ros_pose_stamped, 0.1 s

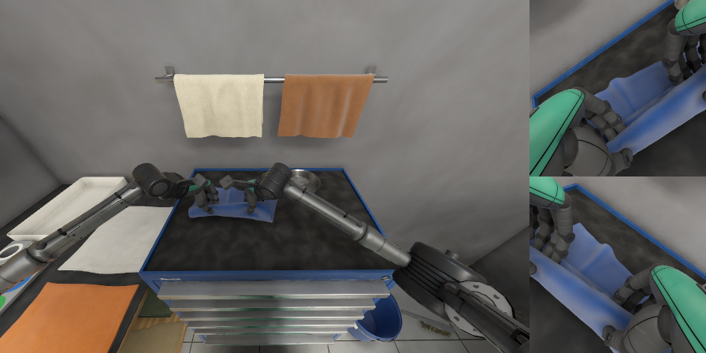R 489 50 151, -3 21 -98, 98 18 0, 18, tips 16 31 124, 21 66 125, 4 64 125, -13 61 122, -28 63 109. L 492 170 151, -4 -21 -98, -98 18 0, 15, tips 16 -33 124, 21 -63 125, 5 -62 125, -12 -59 122, -27 -61 109. Base. Head 0 36. Camera 100 0 579, 79 0 -61, 0 -100 0
right_pose: {position: {x: 0.4894, y: 0.0497, z: 0.1508}, orientation: {x: -0.636, y: -0.764, z: -0.068, w: 0.079}}
right_gripper: {position: 0.0183}
right_thumb: {thumb_x: 0.0159, thumb_y: 0.0315, thumb_z: 0.1236}
right_index: {index_x: 0.0213, index_y: 0.0655, index_z: 0.1246}
right_middle: {middle_x: 0.0039, middle_y: 0.0639, middle_z: 0.1246}
right_ring: {ring_x: -0.0128, ring_y: 0.0612, ring_z: 0.1218}
right_little: {little_x: -0.0277, little_y: 0.0632, little_z: 0.1092}
left_pose: {position: {x: 0.4915, y: 0.1704, z: 0.1513}, orientation: {x: 0.636, y: -0.764, z: 0.069, w: 0.084}}
left_gripper: {position: 0.0153}
left_thumb: {thumb_x: 0.0156, thumb_y: -0.0325, thumb_z: 0.1239}
left_index: {index_x: 0.0213, index_y: -0.0634, index_z: 0.1247}
left_middle: {middle_x: 0.0046, middle_y: -0.0622, middle_z: 0.1246}
left_ring: {ring_x: -0.0125, ring_y: -0.0594, ring_z: 0.1217}
left_little: {little_x: -0.0274, little_y: -0.0607, little_z: 0.1093}
base: {forward: 0.0000, left: 0.0000, turn_left: 0.000}
head: {pan: -0.001, tilt: 0.629}

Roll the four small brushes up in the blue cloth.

right_pose: {position: {x: 0.4896, y: 0.0498, z: 0.1506}, orientation: {x: -0.636, y: -0.764, z: -0.068, w: 0.080}}
right_gripper: {position: 0.0300}
right_thumb: {thumb_x: 0.0139, thumb_y: 0.0235, thumb_z: 0.1245}
right_index: {index_x: 0.0203, index_y: 0.0695, index_z: 0.1256}
right_middle: {middle_x: 0.0049, middle_y: 0.0679, middle_z: 0.1256}
right_ring: {ring_x: -0.0117, ring_y: 0.0653, ring_z: 0.1228}
right_little: {little_x: -0.0277, little_y: 0.0671, little_z: 0.1092}
left_pose: {position: {x: 0.4917, y: 0.1703, z: 0.1509}, orientation: {x: 0.636, y: -0.764, z: 0.069, w: 0.085}}
left_gripper: {position: 0.0001}
left_thumb: {thumb_x: 0.0154, thumb_y: -0.0403, thumb_z: 0.1217}
left_index: {index_x: 0.0211, index_y: -0.0606, index_z: 0.1243}
left_middle: {middle_x: 0.0046, middle_y: -0.0612, middle_z: 0.1243}
left_ring: {ring_x: -0.0124, ring_y: -0.0585, ring_z: 0.1214}
left_little: {little_x: -0.0275, little_y: -0.0607, little_z: 0.1094}
base: {forward: -0.0001, left: 0.0000, turn_left: 0.000}
head: {pan: -0.003, tilt: 0.629}
